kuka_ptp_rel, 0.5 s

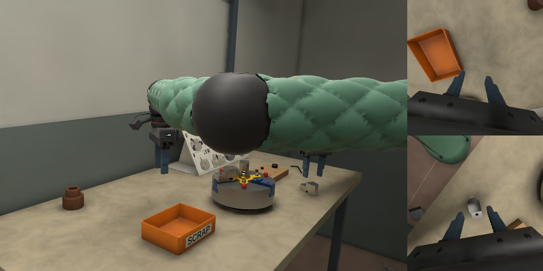R joints 67 49 -77 131 -105 96 113, 564 -146 78, 0 0 -100, 55 83 1, 52. L joints 91 52 -93 92 90 -87 100, 850 351 152, 0 0 -100, 87 -50 0, 46. Torso joints 688. Base. Camera 208 1048 451, 57 -80 -21, -81 -59 5

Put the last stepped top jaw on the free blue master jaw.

R: PTP_REL {A1 -2.95, A2 -0.18, A3 -1.81, A4 -1.58, A5 -3.75, A6 -1.93, A7 -0.84}
L: PTP_REL {A1 0.00, A2 0.02, A3 0.01, A4 0.08, A5 -0.01, A6 0.00, A7 0.05}
